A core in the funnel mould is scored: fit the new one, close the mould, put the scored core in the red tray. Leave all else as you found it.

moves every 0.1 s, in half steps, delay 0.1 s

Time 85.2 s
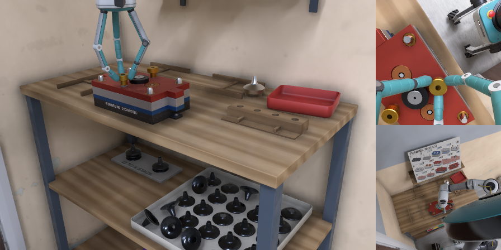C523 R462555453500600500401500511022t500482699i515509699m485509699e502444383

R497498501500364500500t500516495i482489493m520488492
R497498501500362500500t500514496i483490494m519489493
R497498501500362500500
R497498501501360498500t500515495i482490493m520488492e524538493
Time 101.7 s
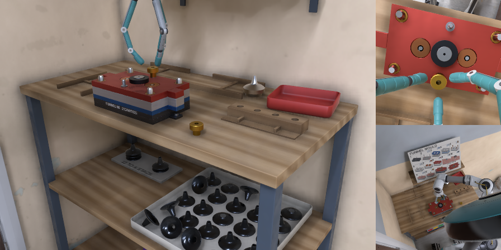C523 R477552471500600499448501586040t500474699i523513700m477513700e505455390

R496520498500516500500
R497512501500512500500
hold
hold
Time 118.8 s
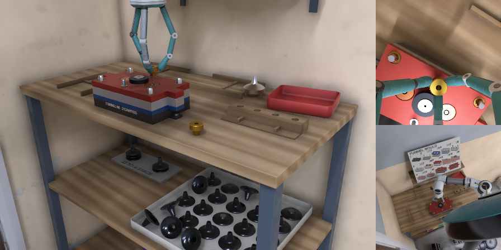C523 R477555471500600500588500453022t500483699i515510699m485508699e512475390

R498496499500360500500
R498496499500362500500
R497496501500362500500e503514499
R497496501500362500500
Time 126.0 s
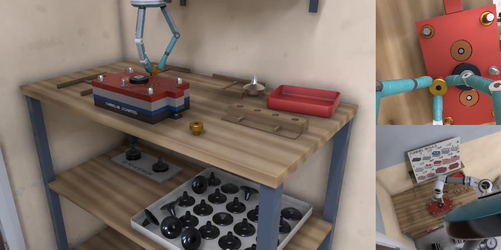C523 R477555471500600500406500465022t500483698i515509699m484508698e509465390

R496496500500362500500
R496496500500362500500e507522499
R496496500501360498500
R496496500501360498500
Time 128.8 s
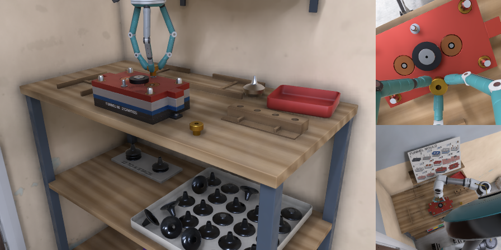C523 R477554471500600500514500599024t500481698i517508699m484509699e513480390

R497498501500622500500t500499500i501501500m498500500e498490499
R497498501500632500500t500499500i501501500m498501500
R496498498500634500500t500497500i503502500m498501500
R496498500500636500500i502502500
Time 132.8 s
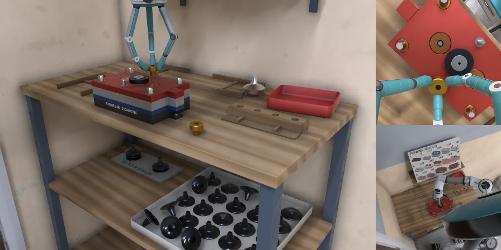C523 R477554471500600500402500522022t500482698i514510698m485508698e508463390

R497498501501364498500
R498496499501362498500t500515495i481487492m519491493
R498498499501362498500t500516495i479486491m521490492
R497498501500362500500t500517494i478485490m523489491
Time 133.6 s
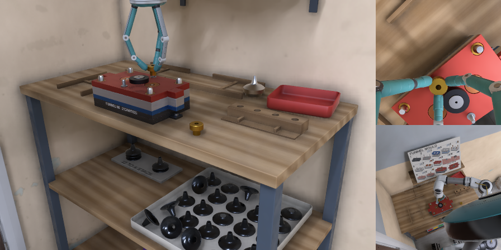C523 R477554471500600501486501401022t500483698i514510698m485508698e511470389

R497496501500362500500
R497496501500362500500
R497496501501362498500
R497496501501362498500
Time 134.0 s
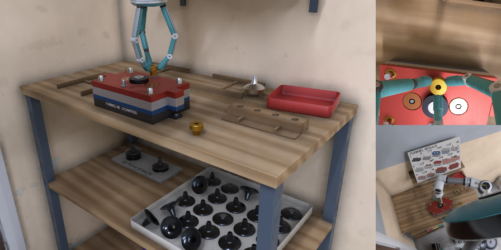C523 R477554471500600500563500422022t500483698i514510698m485508698e512474389

R497496501500362500500e504512497
R497496501500362500500
R497496501500362500500
R497496501500362500500
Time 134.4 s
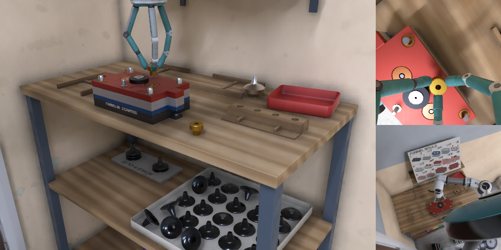C523 R477554471500600500600500494022t500482698i514510698m485508698e512476389

R497496501500362500500
R497496501500362500500i478483489m525489490
R497496501500362500500e502512501
R496496500500362500500
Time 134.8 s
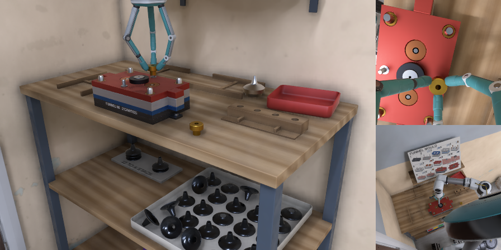C523 R477554471500600500572500569022t500482698i515509698m485508698e513479390

R496496500500362500500
R496496500500370500500
R497496501500408500500
R497498501500452500500
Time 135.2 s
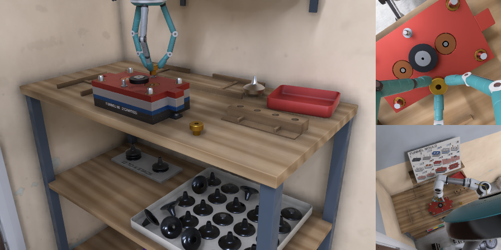C523 R477554471499600500505500600022t500482698i516508698m486509698e513481390

hold
Ri475485489m522487490
hold
R496496500
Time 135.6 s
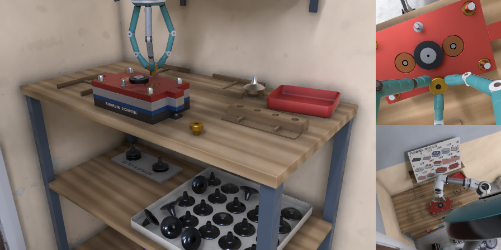C523 R477554471499600500498500600022t500482698i515508698m486509698e513481390

R496486498
R496472498501508498500
R500460496501538498500
R505456491500574500500e500468487
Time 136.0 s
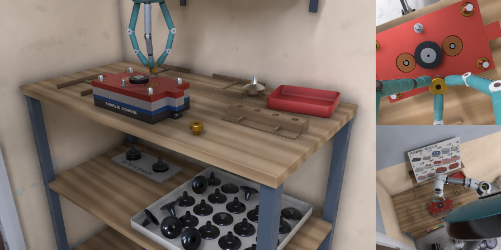C523 R477550471500600500505500600022t500482698i515509698m486509698e513479390

R512462482500606500500
R522470471500624500500
R530482457500632500500
R536490449499636502500
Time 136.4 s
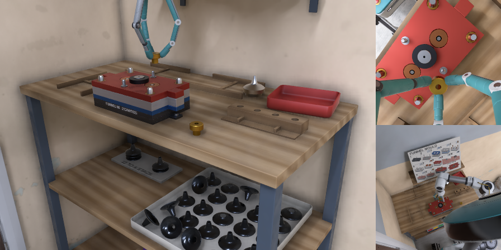C523 R481545467500600500567500574022t500482698i515509698m486508698e514474384

R541498445499636502500e521488434
R542500443500636500500e521490432
R542502443498636499500e518490432
R539504444500636500500e516498436
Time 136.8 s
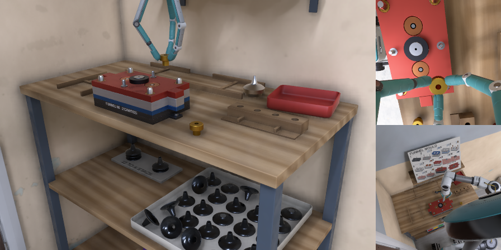C523 R488546457500600500600500502022t500482698i515509698m486508698e518472373

R540506446500636500500e514498435
R541510445500636500500e512500434
R541510445498636499500e510496435
R541510445498636499500e508498438
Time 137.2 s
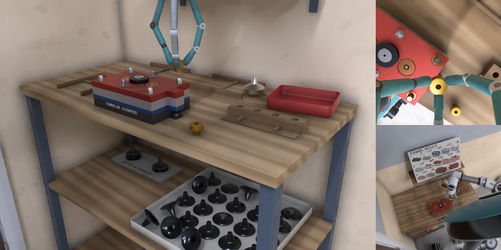C523 R496547447500600501570500428022t500482698i515509698m486509698e520471361

R538512445498636499500e507502440
R537520447500634500500e506506438
R532534456500614500500t500517495i475486489m522486490e505510448
R523550465500590500500
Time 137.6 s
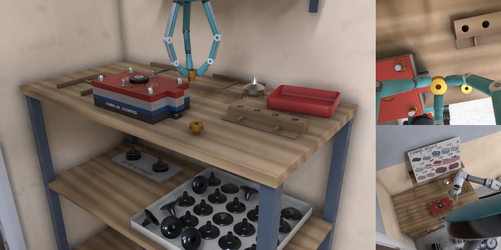C523 R503551438500600501499501400022t500482698i515509698m486508698e521472351

R512574482498554499500
R504590493
R499586497
R497568501
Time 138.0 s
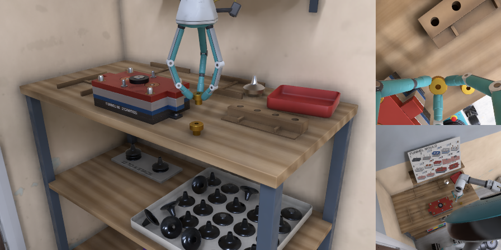C523 R505566435500600499475499403022t500482698i515509698m486508698e522477350

R497544501
R496528500
R498514499
hold
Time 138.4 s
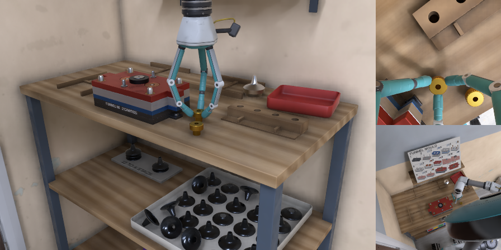C523 R505572435500600500475500403022t500482698i515509698m486508698e522480351

hold
Ri476485489m523488490
hold
R497498501502502501500t500513496i482488492m518491493
R497498501502504501500t500504499i494496498m506497498
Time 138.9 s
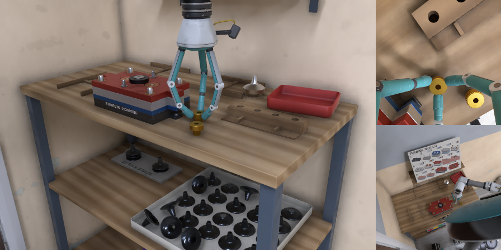C523 R505572435500600500475500403022t500482698i515509698m486508698e522480350

R497498501500506500500t500499500i500501500m499500500
R497498501500508500500t500499500i500501500
R497496501500508500500t500498500i501501500m498500500
R497496501500508500500t500498500i501501500m498501500
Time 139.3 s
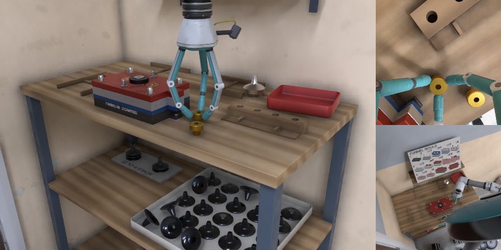C523 R505572436500600500472500404026t500480699i517510699m484509698e522481350

R496494498500508500500t500494500i505503500m494503500
R497488501500504500500t500488501i511506501m489506501
R497478501500498500500t500484501i515508501m485509501
R497460501501494498500t500482501i516509501m484510501
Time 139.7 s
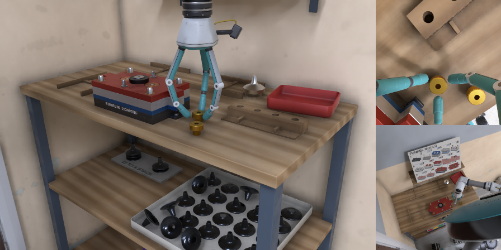C523 R505571435500600500468500405045t500470699i525515699m475514699e522480350

R497442501501492498500t500483500i516509500m484510500e497476489
R496424500500492500500t500483500i516509500m485509500e494466494
R492416502t500483500i515509500m485509500
R478424511498500499500t500483500i515509500m485509500
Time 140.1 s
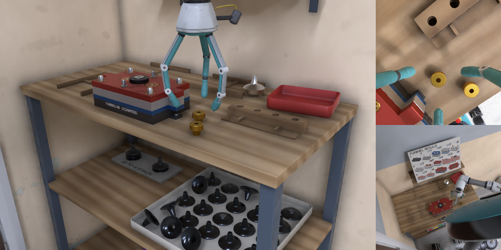C523 R505561436500600501472501404092t500447700i545526700m455526699e521475349

R460440520498508499500t500483500i515509500m485509500
R436460536498518499500t500483500i515508500m485509500
R416472548500526500500t500483500i515508500m485509500
R399482557500530500500t500484500i515508500m485508500
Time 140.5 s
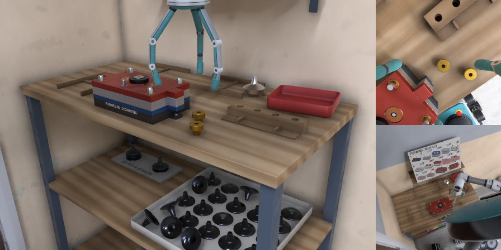C523 R498552440500600500467500406138t500423700i565537700m435538700e520470356

R394488559500532500500t500484499i515509499m485508499e481476587
R393494561500532500500t500489500i511506500m489506500e476478592
R397496558500532500500t500494500i505503500e472478591
R407496552500528500500i501501500
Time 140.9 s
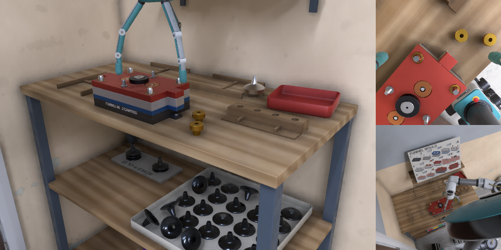C523 R480550450501600500449500414175t500404700i583548700m417548699e516466373

R421498542502524501500
R444502529502518501500
R466506518502512501500
R484504509
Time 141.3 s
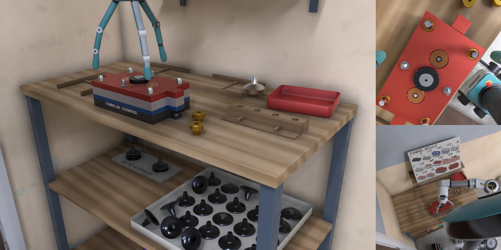C523 R468550457501600500438500422175t500403700i583548700m416548700e512464383

hold
hold
hold
hold
Rt500496498i504502498m496502498
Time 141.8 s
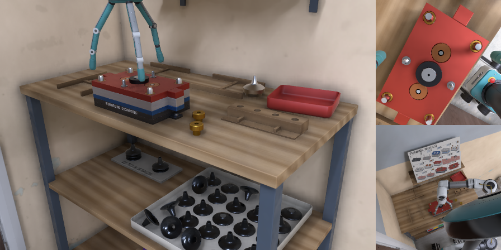C523 R467551458500600500437500423175t500403700i583548700m416548700e512464383

Rt500486492i512507492m488507492
Rt500478487i519511486m481511486
Rt500478486i520511485m481511485
Rm487508490
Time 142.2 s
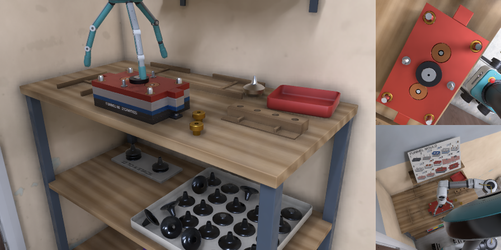C523 R467551458500600500437500423175t500381687i601559687m399558687e512464383

hold
hold
hold
R496510500497502501500t500503501i497499501m503498500
R497520501t500510504i492496505m508495504
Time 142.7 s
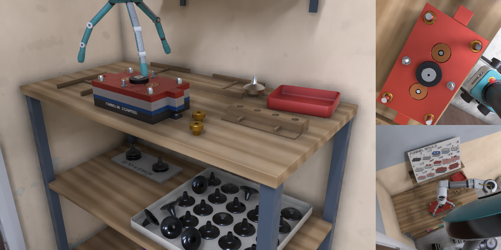C523 R467551458500600500436500423175t500377684i607561683m393562683e512464383

R497532501496500503500t500513508i489494508m511494508
R497536501t500512508i490494508m511494509
R496536500t500505504i495497505m504498504
R497530501t500504503i496497504m504497504
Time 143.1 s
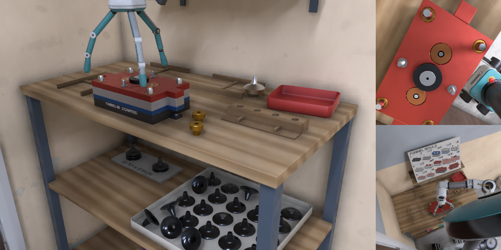C523 R466557458499600498436498423175t500392692i595555691m406555691e512468385

R497526501500500500500t500505502i494496503m506496503
R497524501t500502501i497499501m502499501
Rm501500500
Rm498501500
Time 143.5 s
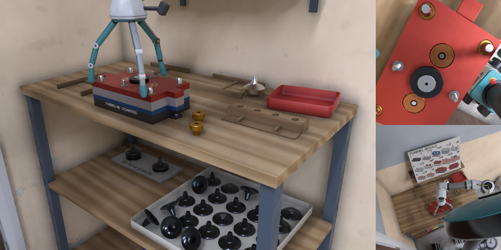C523 R466562458499600498436498423175t500394694i591553693m408553693e513470386

Ri501500500
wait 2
Rt500502501i499499501m503498502
R496498498t500507505i494496505m508495506
Rt500511506i490494506m511494505
Rt500511504i489494504m512494503
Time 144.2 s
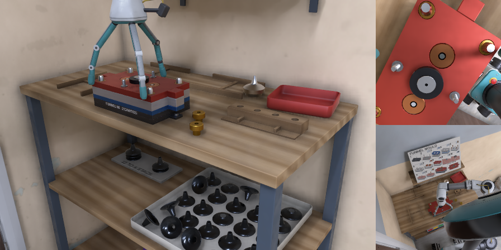C523 R466562458499600498436498423175t500399697i589551696m412550697e513470385

Rt500512501i490494502m507496501
Rt500512500i491494501m496501499
Rt500500501i489492501m494502500
R497498501t500498501i488491501
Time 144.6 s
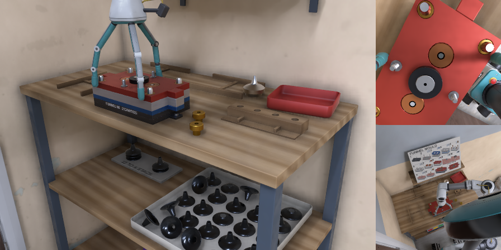C523 R466562458499600498436498423173t500410698i579548698m417549698e513470385

Rt500502501i497495501m498500499
R499498502500500500500t500527503i480484505m523487506
Rt500547504i456469505m548472508
R497498501t500560501i435455498m564460504
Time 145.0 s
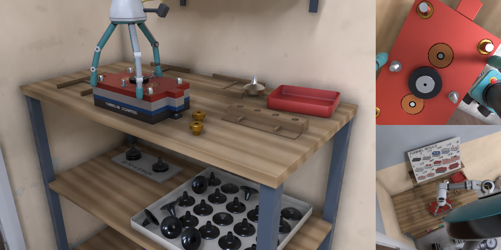C523 R466562458498600498436498423163t500412699i570547699m424549700e513470385

Rt500560501i446452496m546459502
Rt500557502i466450496m524457501
R496498500i482449497m511456500
R496498500t500559502i485448497m509455500
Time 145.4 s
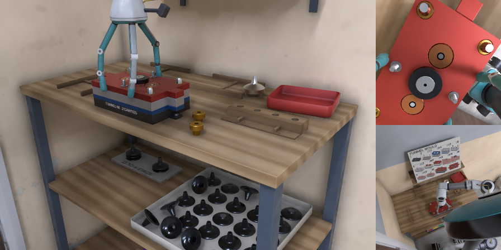C523 R466562458498600498436497423133t500411698i543545703m450546705e513471386

Rt500560502i488447497m507455500
R496498500t500559502i461458493m537462497
R494498499
hold
hold
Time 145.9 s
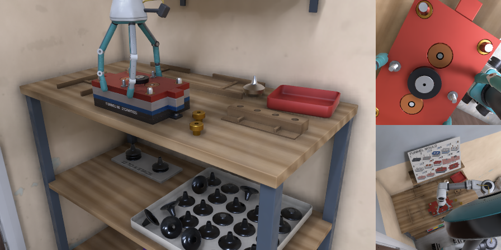C523 R466562458498600497436497423125t500410698i534544703m459544705e513471385

Ri471459494m527463498
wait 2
Rt500559503i473460494m524464498
Rt500557503i476461495m521466498
R496496500t500555504i477462496m519467499
R496494500t500554504i479463496m518467499
R496492500t500553504i480463497m517468500
R496490500m516468500
R496488500t500552504i481463497
R496486500
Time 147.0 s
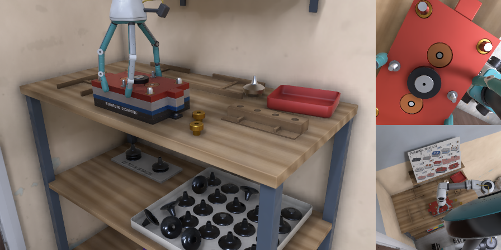C523 R466562457498600497436496423125t500410698i534544703m459544705e513471385

R497480501
R497476501
R497472501
R497470501
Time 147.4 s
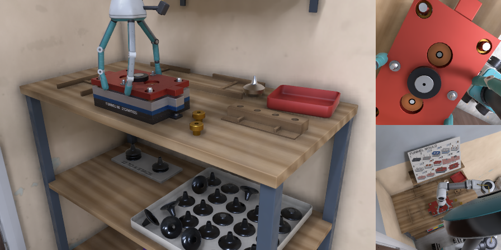C523 R466560458498600497436497423125t500410698i534544703m459544705e513470385

R497460501
R497458501i482463497m515468499
R496460498t500551504i481465497m517470499e498482492
R496468498e498482492
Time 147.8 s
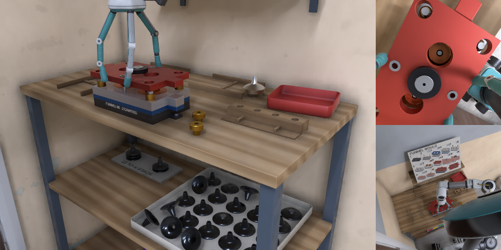C523 R466555458498600498436497423125t500410698i534544703m458544705e512467384

R497476501
R497484501
hold
hold
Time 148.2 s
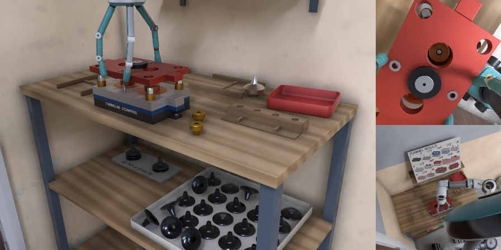C523 R466553458498600498436497423125t500410698i534544703m459545705e512465384

hold
R491482504
R483476511
R465476527
R449482541
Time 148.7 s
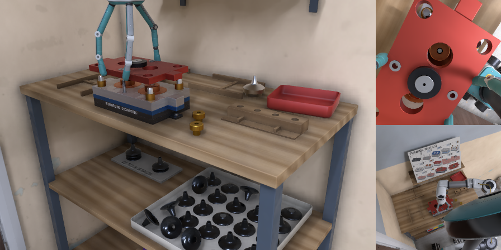C523 R465551459498600498436497423125t500410698i534544703m459545705e511464386

R433488557
R424492566
R419492570
R417492571
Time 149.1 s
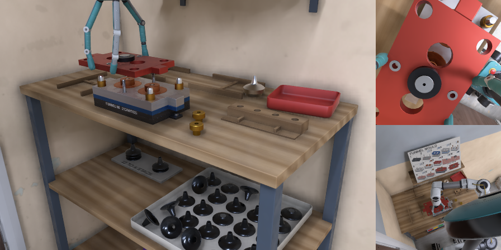C523 R454550469498600497436497423125t500410698i534544703m459545705e503464400

R417490571
R417490571e434502578
R418490569e432502573
R418492569e428506571
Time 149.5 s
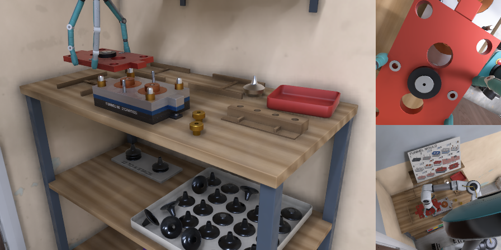C523 R440550481498600497436496423125t500410698i534544703m459545705e492465414

R418492569e428514568
R418492569e422512565
R419494568502500501500e421512560
R424498566e421516555
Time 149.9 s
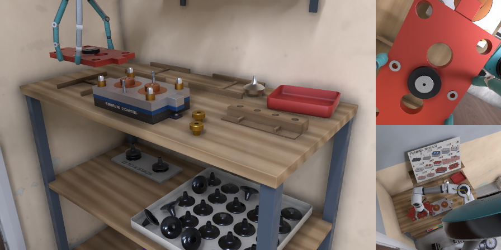C523 R426551494498600497436496423125t500410698i534544703m459545705e478467426

R438514553e435524545
R455532537e451530537
R474550520e474534523
R489558508e491534513
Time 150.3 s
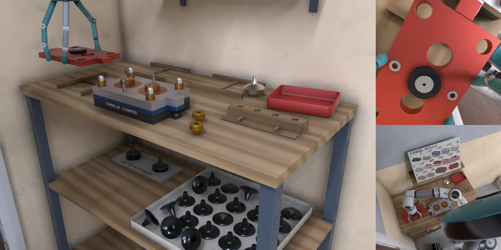C523 R416555503497600496436495423125t500410698i534544703m458545705e468472433

R496560500e497532510
R499556497e501532507
R497542496e499524506
R499526497e500518504
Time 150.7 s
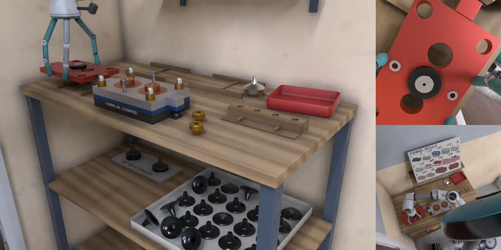C523 R415567504497600497436496423125t500410698i534544703m458545705e468478434

R499514497e501512503
R499508497e502510501
R499502497e498506504
R499496497e500500500
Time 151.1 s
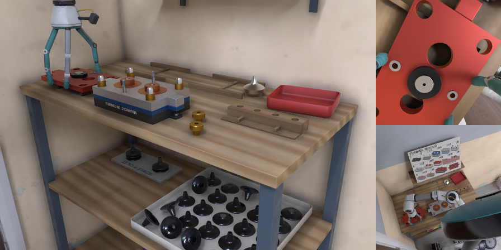C523 R415571504497600497436496423125t500410698i534544703m459545705e468480435

hold
hold
R499498497500500500500t500550504i480469497m518474499
R499496497t500534506i494477501m505482501
Rt500505502i527496500m476498497
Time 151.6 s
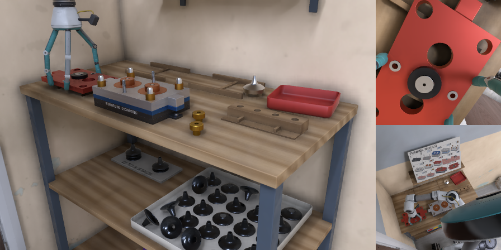C523 R415571504497600497436496423126t500410698i534545703m458545705e468480435

R499494497t500486496i551509493m455509490
R499492497t500483495i558513489m450512487
R501492498t500483495i544512485m463509487
R499488497t500494498i515502494m488502495
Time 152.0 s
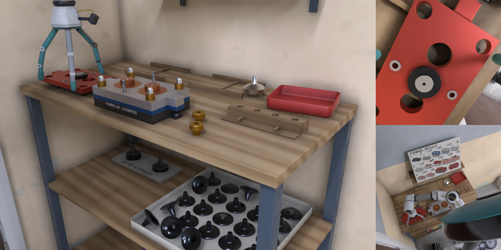C523 R415570504497600497436496423175t500393693i593556693m407555693e468480434

R498482499t500501500i500497500m500498500
R498472499
R498466499i496498503m503499502
R498464499i498499501
